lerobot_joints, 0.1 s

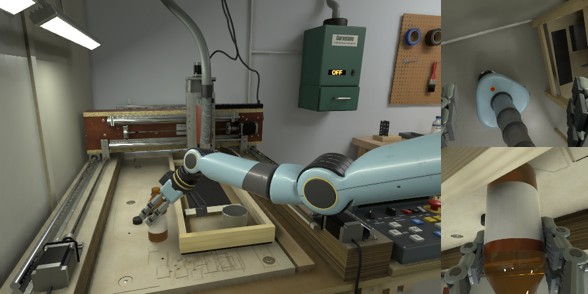R joints 58 10 34 20 -53 -22, 789 -320 934, 64 12 -76, -16 99 1, 52. L joints 35 106 143 113 -82 -100, 294 326 1237, 35 -8 -93, 44 -86 24, 104. Torso joints 487. Camera 256 210 1319, 49 -83 -25, -86 -51 1
{"right_j1.pos": 58.5, "right_j2.pos": 9.8, "right_j3.pos": 33.8, "right_j4.pos": 20.2, "right_j5.pos": -52.8, "right_j6.pos": -22.0, "right_grip.pos": 50, "left_j1.pos": 35.2, "left_j2.pos": 106.2, "left_j3.pos": 143.3, "left_j4.pos": 113.1, "left_j5.pos": -81.7, "left_j6.pos": -99.7, "left_grip.pos": 100, "t1.pos": 487.0}

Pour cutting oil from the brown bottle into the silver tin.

{"right_j1.pos": 58.4, "right_j2.pos": 9.8, "right_j3.pos": 34.0, "right_j4.pos": 20.2, "right_j5.pos": -52.9, "right_j6.pos": -21.9, "right_grip.pos": 47, "left_j1.pos": 35.3, "left_j2.pos": 106.1, "left_j3.pos": 143.4, "left_j4.pos": 113.0, "left_j5.pos": -81.9, "left_j6.pos": -99.6, "left_grip.pos": 100, "t1.pos": 487.0}
